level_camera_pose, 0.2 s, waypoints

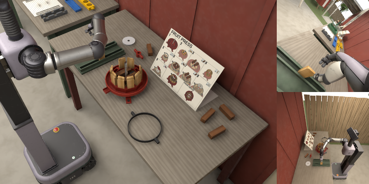R -288 1080 1379, 0 100 -1, -53 0 85, 30, tips 12 18 105, 20 61 106, 5 61 105, -8 34 56. Base. Camera 1245, 0 77 64, 100 0 0
R428770595500600499447500585030t500500500i500500500m500500500r500500500 B500500500

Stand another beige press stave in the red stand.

R427775597501600500442501581029
